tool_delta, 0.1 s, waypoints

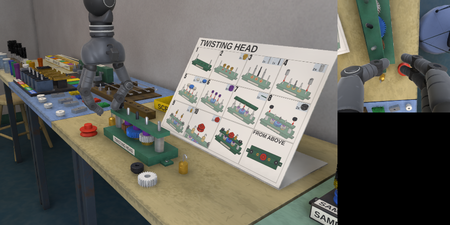R -163 236 782, 1 100 -1, -89 1 -46, 25, tips 0 -21 175, 15 25 177, -15 26 178. Base. Camera 334, 0 31 95, 100 0 0

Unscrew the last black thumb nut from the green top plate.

R498490500500500501505t500495502i500500500m500499500 B500500500
